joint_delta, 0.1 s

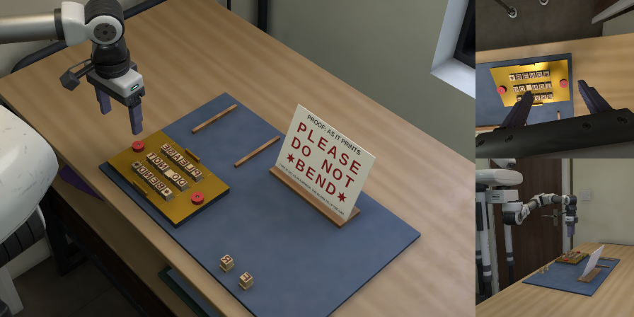R joints -83 105 80 126 73 89 141, 599 117 158, 1 0 -100, 8 100 0, 79. Torso joints 599. Base. Camera -46 -636 1036, 56 41 -72, 59 -81 0

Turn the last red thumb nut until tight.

R500502496498493504501500 B500500500
